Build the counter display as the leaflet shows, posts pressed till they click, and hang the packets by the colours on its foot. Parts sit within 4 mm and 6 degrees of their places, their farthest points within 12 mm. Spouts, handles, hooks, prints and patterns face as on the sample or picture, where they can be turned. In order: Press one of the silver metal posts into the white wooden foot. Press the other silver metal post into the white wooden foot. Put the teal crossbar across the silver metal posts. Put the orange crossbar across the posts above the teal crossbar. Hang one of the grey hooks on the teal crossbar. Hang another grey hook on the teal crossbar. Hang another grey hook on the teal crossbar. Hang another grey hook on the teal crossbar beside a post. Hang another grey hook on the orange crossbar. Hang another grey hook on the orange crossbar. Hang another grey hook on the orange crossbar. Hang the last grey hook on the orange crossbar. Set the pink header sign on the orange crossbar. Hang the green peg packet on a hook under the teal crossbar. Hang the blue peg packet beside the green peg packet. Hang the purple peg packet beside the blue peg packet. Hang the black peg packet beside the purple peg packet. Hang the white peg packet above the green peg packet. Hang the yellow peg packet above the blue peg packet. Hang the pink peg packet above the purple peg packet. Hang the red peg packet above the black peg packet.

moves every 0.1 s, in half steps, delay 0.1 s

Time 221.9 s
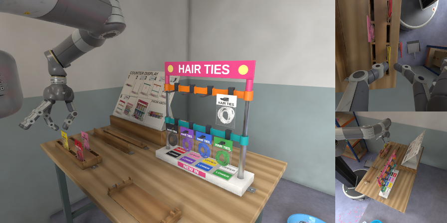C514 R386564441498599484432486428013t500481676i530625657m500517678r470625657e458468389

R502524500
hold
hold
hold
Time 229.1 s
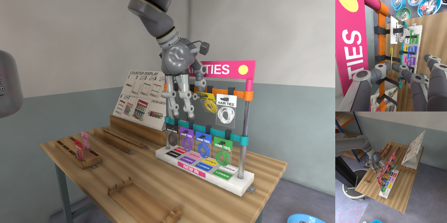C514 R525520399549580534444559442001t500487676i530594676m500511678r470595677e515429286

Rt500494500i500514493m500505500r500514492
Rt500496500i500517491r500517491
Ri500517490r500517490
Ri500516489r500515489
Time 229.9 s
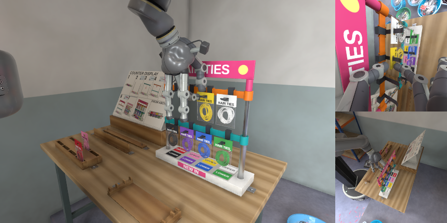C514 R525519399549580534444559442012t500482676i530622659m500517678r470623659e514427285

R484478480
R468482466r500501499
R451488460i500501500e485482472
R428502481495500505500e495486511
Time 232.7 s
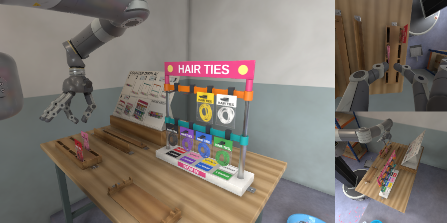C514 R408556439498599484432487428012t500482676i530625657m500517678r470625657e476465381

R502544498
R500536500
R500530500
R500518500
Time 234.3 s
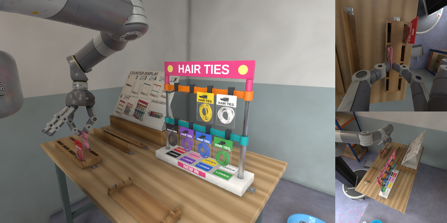C514 R408567439497599484432487428000t500487676i530625657m500511678r470625657e475470381

R500478500t500503498i500499501m500493497r500498502e504490499
R500462500t500508496i500495504m500487493r500493506e506484497
R500448498t500511495i500491508m500483492r500493506e506476497
R513440496502500498500m500485493r500492506
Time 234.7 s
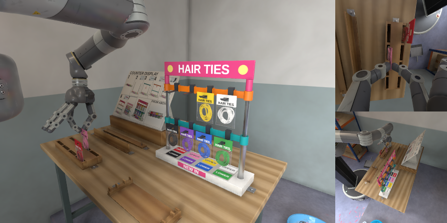C514 R409561439497599484432487428000t500488675i530621660m500508677r470621660e476466381

R534442486502500496500i500492506r500492506
R558446475505500495500i500492506r500492506
R577454467507500493500i500492506r500492505e558460453
R587464462507502491500i500492505r500492505e561466445
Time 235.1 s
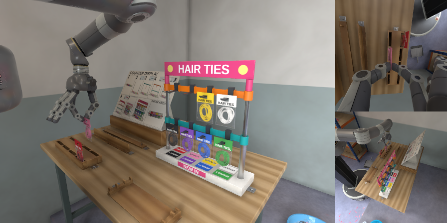C514 R418548435501599488432492427000t500488675i530612667m500508677r470612667e486456373

R589466463505502491500i500496502r500492505e558460441
R589466463505500491500r500492505e554454436
R589468461507500491500i500496502r500492504e550458434
R589466461507500491500i500494503e547458429
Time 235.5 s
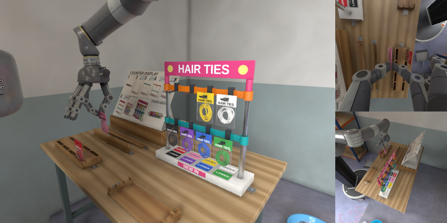C514 R438541427507600494431501427000t500488675i530606671m500508677r470602673e499447359

R591466463507500491500i500493504r500496502e541458428
R589466463507502491500i500495503r500496501e537460426
R589466463507502491500i500496502r500497501e532458423
R589466463507500491500e528462421
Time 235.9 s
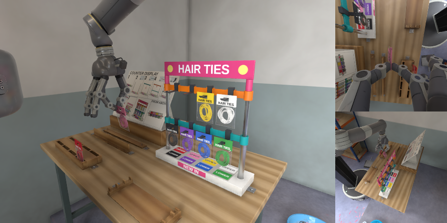C514 R458533419514599501431510428000t500488675i530599675m500508677r470595676e508438341

R589466463507500491500e524466420
R589468463507500491500e520468418
R589468463507502491500i500498500e516470415
R587468462507502491500e510472419
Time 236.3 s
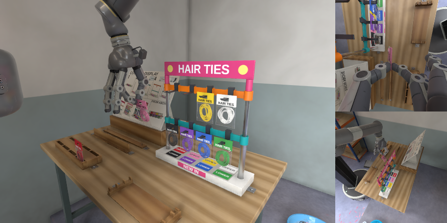C514 R478526411520598507432519429000t500488675i530597676m500508677r470595676e513431322

R587470464505500491500e508476422
R582476472505500493500e504484432
R577484483503500494500e504492448
R564492490
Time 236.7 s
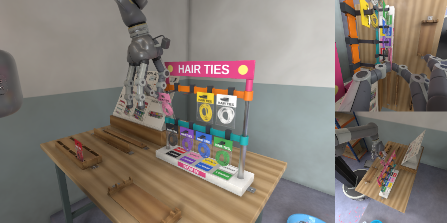C514 R496520404526596511433526430000t500488675i530595676m500508677r470595676e514428307

R545498495500502498500
R524500499
R510498499
hold
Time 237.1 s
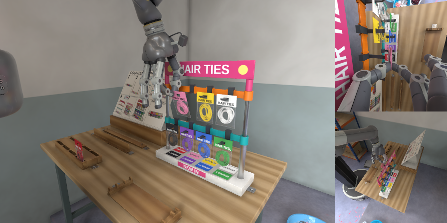C514 R505519403527596511433527431000t500488675i530595676m500508677r470595676e515427304

hold
hold
R505502509500500498500
R512502516503500494500
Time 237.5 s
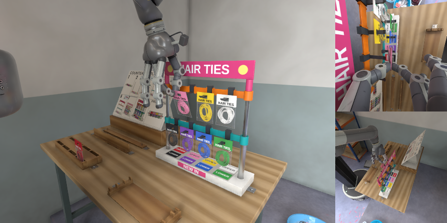C514 R506519403527596511433527431000t500488675i530595676m500508677r470595676e514427305

R514502518507500493500
R514502516511500489500e504510497
R515504512516500484500
R513504512521500480500
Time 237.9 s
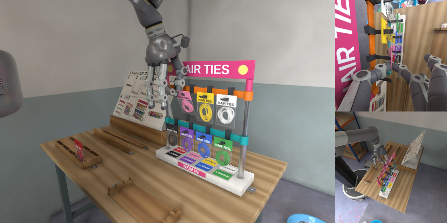C514 R509520407535592519436538433000t500488675i530595676m500508677r470595676e515428305

R510502513523500479500
R510502513523500479500
R509502509518500484500
R505500507511500489500
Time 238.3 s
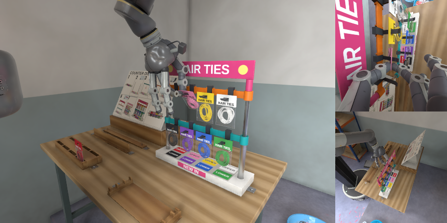C514 R512520410548582532443557441000t500488675i530595676m500508677r470595676e515428303

R501500504507500495500
R500500502
Re502506496
hold
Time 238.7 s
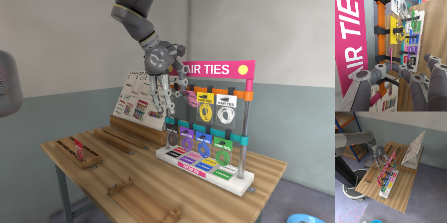C514 R512520411550580535444560443000t500488675i530595676m500508677r470595676e515428303

hold
Rt500508497m500489495
Rt500503499m500496499
Rt500499500m500501500
Rt500498500m500502500
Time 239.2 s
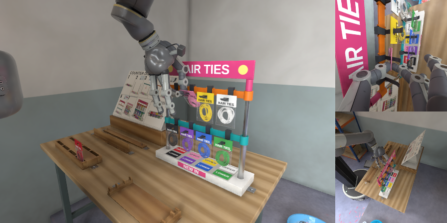C514 R512520411550580534444560443000t500488675i530595676m500509678r470595676e515429303

Rt500496500m500503500
Rt500496500m500504500
Rt500496500i500502499m500504500r500502499
hold
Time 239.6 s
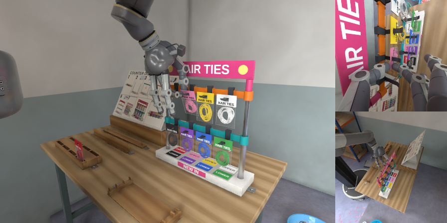C514 R512520411550580534444560443006t500484675i530595676m500513678r470595676e515429303

Rt500499500
Ri500504498r500504498
R500498500i500513493m500501500r500514493
R498490498t500499500i500516491r500517490
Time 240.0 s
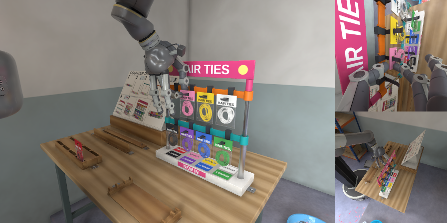C514 R512520411550580534444560443009t500482675i530598674m500515678r470598674e515429303

R497480496i500519488m500502500r500516490
R491476489i500515490r500514490
R484478482i500510493r500510492e496488483
R470484468i500506495r500508494e495486479
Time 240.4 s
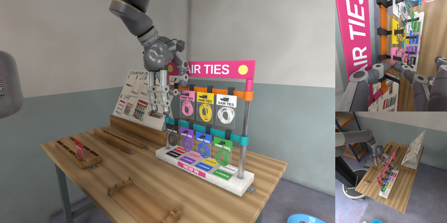C514 R511516409550580535444560443012t500481675i530620661m500516678r470618662e514425300

R453490458498500500500i500503497r500505496e492480483
R429502469493500505500e493486511
R408518491488500513500e496498548
R402532508484498516500i500501499r500502498e497508576
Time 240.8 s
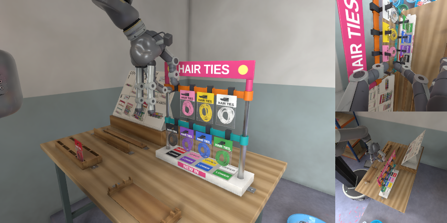C514 R498515402547582532442557441012t500481675i530624658m500517678r470623659e512423303

R401534518484498516500e497516588
R401534518484500516500e495524592
R403534518482500518500e491530592
R403534520482500518500e489534589
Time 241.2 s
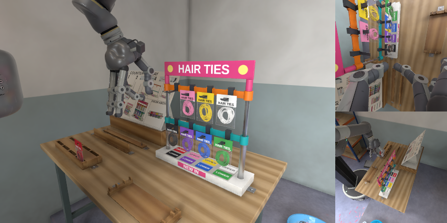C514 R476523405537590522437542435012t500481675i530624657m500517678r470622659e511427322

R403534520484498518500e485536587
R401534518484498518500e482540584
R403534518484500516500e478544582
R403534520486500516500e474548579
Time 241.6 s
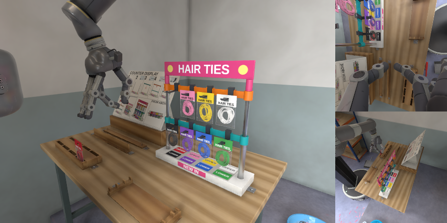C514 R454531409525596510433524430012t500481675i530624657m500517678r470623659e507436342

R403534520486498518500e471550575
R403534518484498518500e467552573
R403536518484500518500e463552568
R403536518486500518500e460554564
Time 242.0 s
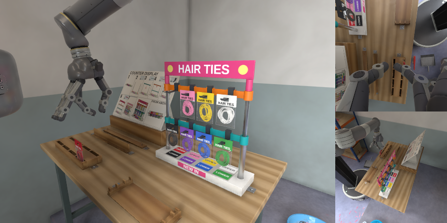C514 R432538413512599498431507428012t500481675i530624657m500517678r470623659e499447359

R409538519486498516500e461558558
R430552516488498515500e466562546
R450566510490500513500e478564530
R475566505493500509500e490556515
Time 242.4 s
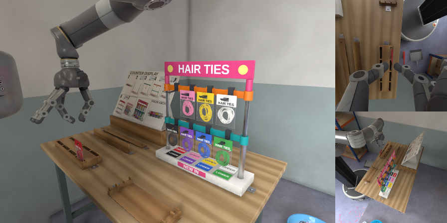C514 R414549416501599487432491427012t500481675i530624657m500517678r470623659e491460370

R496558501497500506500e500544504
R502550500e502534500
R502544498e500526500
R500538498
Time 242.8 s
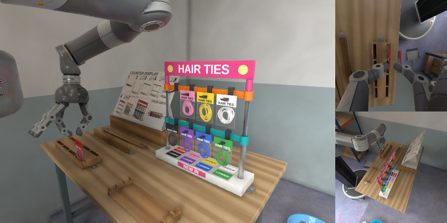C514 R412562417498599484432487428012t500481675i530624657m500517678r470623659e490468371

R500528500
R502516500
hold
R500500500
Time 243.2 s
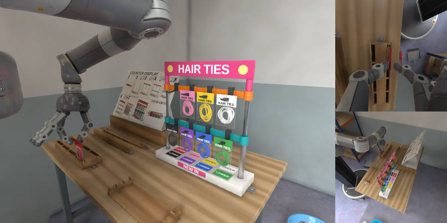C514 R412567417498599485432487428012t500481675i530624657m500517678r470623659e490470371

hold
Rt500503500m500497500r500502498
Rt500504500m500496500
Rm500496500
Rt500504500m500496500
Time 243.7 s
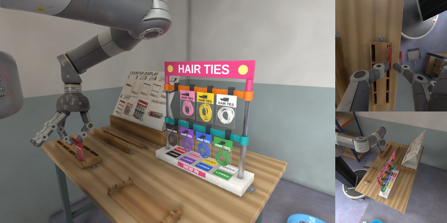C514 R412567417498599485432487428006t500484675i530624657m500514678r470622660e490470371

Rt500504500m500496500
Rt500504500m500496500
Rt500504500m500496500
Rt500501500m500498499
Rt500504498i500496503m500491496r500501499
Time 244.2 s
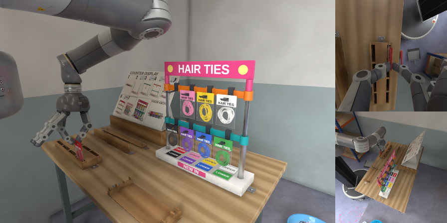C514 R412567417498599485432487428000t500488676i530624657m500510678r470622660e490470371

Rt500508496i500493506m500485493r500497503
R500498500t500510495i500492506m500484492r500493506
R500484500t500511495i500492506m500484492r500491507
R500468500i500492506m500484493r500492506e504486497
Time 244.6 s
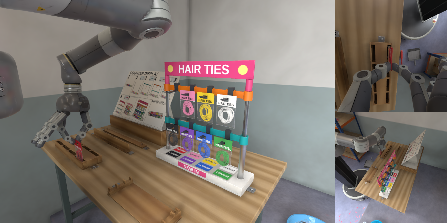C514 R412566417498599485432487428000t500489675i530617663m500509677r470617664e490469371

R500454500t500510496i500492505r500494504e507482495
R504444500i500492505r500495503
R522438499502500498500i500492505r500495503
R547438498505500495500i500493504r500494504e526448471
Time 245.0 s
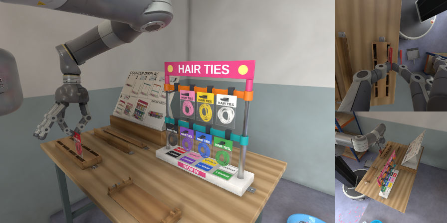C514 R413556417498599485432488428000t500489675i530608669m500509677r470608670e492462369

R573442497507500491500i500493504r500494504e533448460
R587452497507500489500i500493504r500496502e538448450
R593456497509500489500e537448446
R595458498510500487500i500494503e535452444
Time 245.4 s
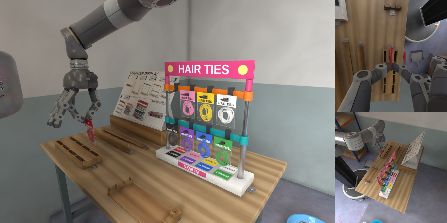C514 R430544416504600492432497427000t500489675i530599674m500509677r470602674e501451358

R595456498510502487500r500497501
R593458497510502487500
R593458497510500487500r500496502e524454438
R593456497510500487500r500496502e522460438
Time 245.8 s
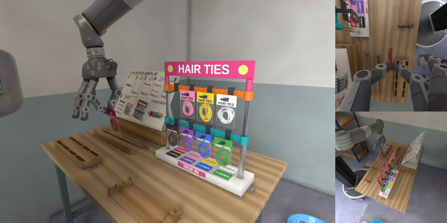C514 R451534416513599499431509428000t500489675i530595676m500509677r470599674e507440344

R593456497512502487500e518458436
R593458497512502487500e516462435
R591460497509500489500e514468437
R589464497507500489500e511472443
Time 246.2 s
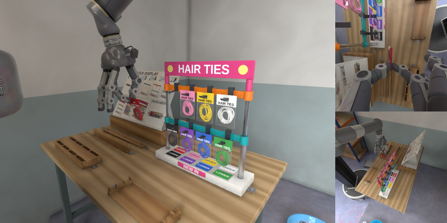C514 R472525415522597508432521430000t500489675i530595676m500509677r470596676e511432329

R583474498505500491500e510482451
R573484499505500495500
R555494499
R536498498
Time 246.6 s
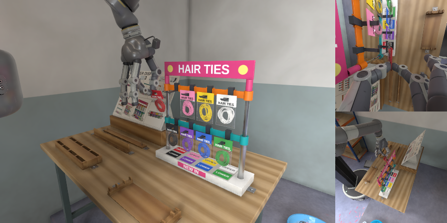C514 R489520415527596512434527430000t500489675i530595676m500509677r470596676e513429320

R518500500
hold
hold
hold
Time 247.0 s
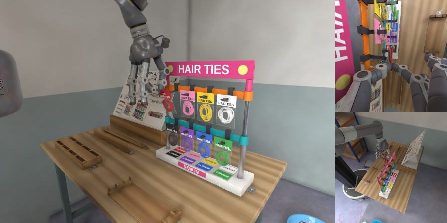C514 R493520415527596512434527430000t500489675i530595676m500509677r470596676e513429319

R505500507500502498500
R512500516
R514500518505500495500e501506504
R512502516511500489500
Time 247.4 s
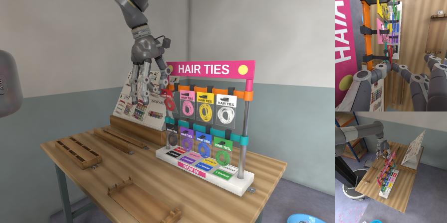C514 R495520418529595513434530431000t500489675i530595676m500509677r470596676e513430321

R513502512518500484500
R513502512521500480500
R510502513523500479500
R510504513523500481500e500500498
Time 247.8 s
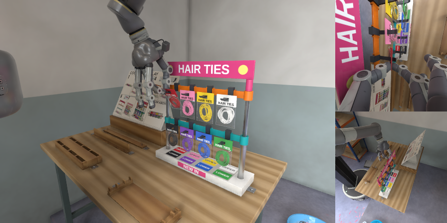C514 R498520421542587526439548437000t500489675i530595676m500509677r470596676e512428320

R507502509518498484500e502504498
R505500505511498489500
R504500502505500495500
hold
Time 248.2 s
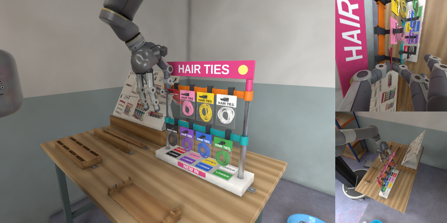C514 R499520422549580534444559442000t500489675i530595676m500509677r470596676e513429319

hold
hold
Rt500505498m500492497
Rt500499500m500499500
Rt500498500m500501500
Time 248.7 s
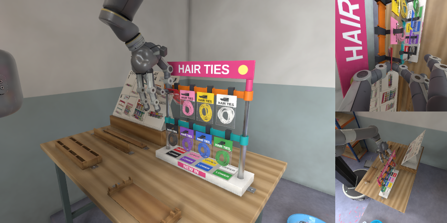C514 R499520422549580534444559442000t500488675i530595676m500509678r470596676e513429320

Rt500497500m500503500
Rt500497500m500504500
Rt500495500i500509496m500506500r500508496
Ri500519490r500517490
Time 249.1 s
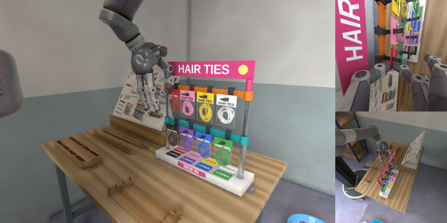C514 R499520422549580534444559442006t500484676i530596675m500513678r470597676e513429320

Ri500520488r500522486
Rt500498500i500516489
Ri500512490r500513490
R498494500i500509493
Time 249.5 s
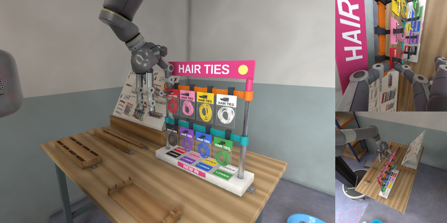C514 R499520422549580534444559442012t500481676i530618662m500516678r470619662e513429320

R496484498i500506495r500505496
R493478491r500503498
R488476484
R473478473e496484483
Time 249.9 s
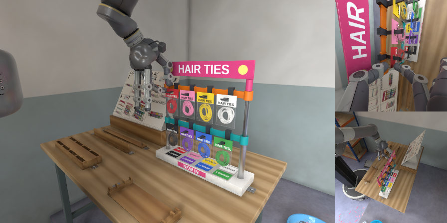C514 R498516421549580534444559442012t500481676i530624657m500516678r470624657e512425318

R455484458r500501499e494482483
R440486462e490480501
R431486486e484480528
R429488507500500500500e478484548
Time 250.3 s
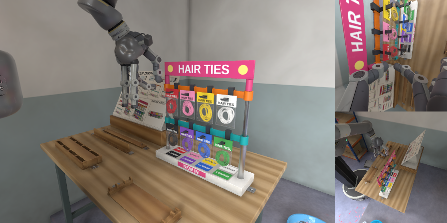C514 R486512414549580535444559442012t500481676i530624657m500516678r470623658e509422318

R431488518e475486555
R442488515e478490550
R456490513e483494538
R473494509
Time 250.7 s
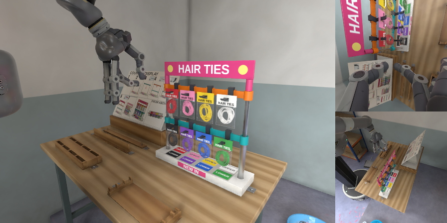C514 R473510417549580535444559442012t500481676i530624657m500517678r470623658e505419329

hold
hold
hold
R500500500
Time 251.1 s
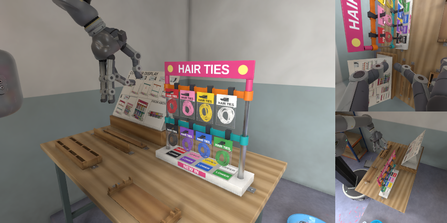C514 R471510418549580535444559442012t500481676i530624657m500517678r470623658e504419330

hold
hold
hold
hold
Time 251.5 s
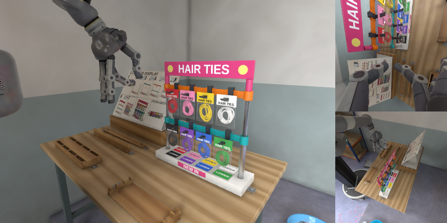C514 R471510418549580535444559442012t500481676i530624657m500517678r470623658e504419330

hold
hold
hold
hold
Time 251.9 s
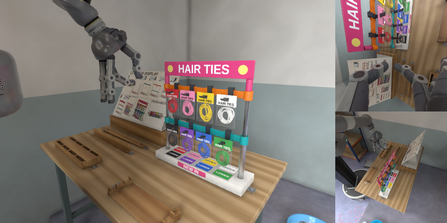C514 R471510418549580535444559442012t500481676i530624657m500517678r470623658e504419330

hold
hold
hold
hold
